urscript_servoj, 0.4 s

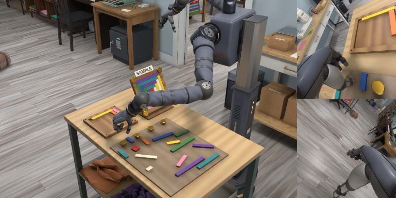R joints 111 11 -86 111 -104 97 -81, 438 54 341, 0 0 -100, 100 0 0, 96, tips 15 -12 123, 21 106 124, 4 106 125, -13 107 122, -28 104 102. L joints -49 43 73 75 80 -63 -36, 155 770 75, 1 0 -100, -89 -45 0, 19, tips 15 -23 124, 15 -71 125, 6 -44 74, -10 -40 66, -21 -39 59. Torso joints 728. Base. Camera -774 1639 992, 57 -65 -51, -76 -65 -2
servoj([1.9392, 0.1937, -1.4932, 1.9446, -1.8167, 1.6899, -1.4161]) # right
rq_move(0) # right
set_thumb([0.015, -0.012, 0.123]) # right
set_index([0.021, 0.106, 0.124]) # right
set_middle([0.004, 0.106, 0.125]) # right
set_ring([-0.013, 0.107, 0.122]) # right
set_little([-0.028, 0.104, 0.102]) # right
servoj([-0.8517, 0.7592, 1.2683, 1.3143, 1.3923, -1.1058, -0.6197]) # left
rq_move(205) # left
set_thumb([0.015, -0.023, 0.124]) # left
set_index([0.015, -0.071, 0.125]) # left
set_middle([0.006, -0.044, 0.074]) # left
set_ring([-0.010, -0.040, 0.066]) # left
set_little([-0.021, -0.039, 0.059]) # left
set_torso([0.728])
set_base([0.000, 0.000, 0.0000])

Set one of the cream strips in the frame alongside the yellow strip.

servoj([1.9400, 0.1937, -1.4924, 1.9447, -1.8159, 1.6904, -1.4161]) # right
servoj([-0.8385, 0.6337, 1.3281, 1.4576, 1.0256, -1.0710, -0.0881]) # left
set_thumb([0.015, -0.024, 0.124]) # left
set_base([0.000, 0.000, 0.0001])
